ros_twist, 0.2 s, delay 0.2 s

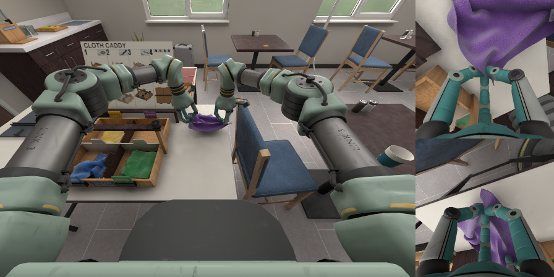R 640 -80 70, 0 0 -100, -66 75 0, 0, tips 0 -10 144, 5 5 143, -5 5 143. L 624 91 91, 0 -17 -99, 1 -99 17, 0, tips 0 9 144, 5 -5 143, -6 -4 143. Base. Head 0 48. Camera 107 0 534, 67 0 -75, 0 -100 0

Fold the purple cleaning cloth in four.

right_twist: {linear: {x: -0.028, y: -0.010, z: 0.065}, angular: {x: 0.00, y: 0.01, z: -0.22}}
right_gripper: {position: 0.007}
right_thumb: {thumb_x: 0.000, thumb_y: 0.000, thumb_z: 0.000}
right_index: {index_x: 0.000, index_y: 0.000, index_z: 0.000}
right_middle: {middle_x: 0.000, middle_y: 0.000, middle_z: 0.000}
left_twist: {linear: {x: -0.021, y: -0.003, z: 0.059}, angular: {x: 0.03, y: 0.00, z: 0.00}}
left_gripper: {position: 0.007}
left_thumb: {thumb_x: 0.000, thumb_y: 0.000, thumb_z: 0.000}
left_index: {index_x: 0.000, index_y: 0.000, index_z: 0.000}
left_middle: {middle_x: 0.000, middle_y: 0.000, middle_z: 0.000}
cmd_vel: {linear: {x: 0.000, y: 0.000}, angular: {z: 0.00}}
head: {pan: 0.00, tilt: 0.00}
